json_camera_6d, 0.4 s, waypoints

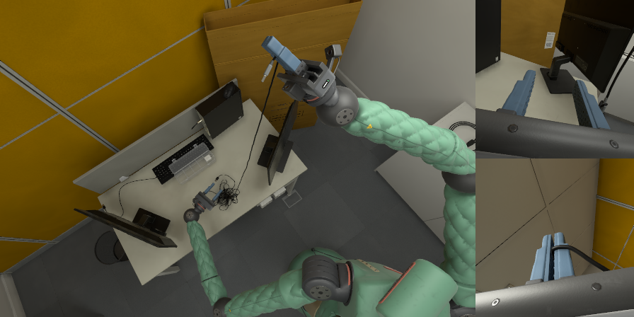R 60 -203 511, -74 -44 -51, -37 -37 85, 3. L -120 170 1632, 65 -72 23, 76 59 -27, 49. Camera 1830, -8 -32 -94
{"right": {"position": [0.060, -0.203, 0.511], "rotation": [0.564, -0.818, -0.110, -0.371, -0.370, 0.852], "gripper": 0.003}, "left": {"position": [-0.120, 0.170, 1.632], "rotation": [-0.059, -0.355, -0.933, 0.758, 0.593, -0.274], "gripper": 0.049}}

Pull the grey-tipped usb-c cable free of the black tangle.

{"right": {"position": [0.059, -0.203, 0.511], "rotation": [0.564, -0.818, -0.110, -0.371, -0.370, 0.852], "gripper": 0.000}, "left": {"position": [-0.121, 0.169, 1.633], "rotation": [-0.059, -0.356, -0.933, 0.758, 0.592, -0.274], "gripper": 0.049}}
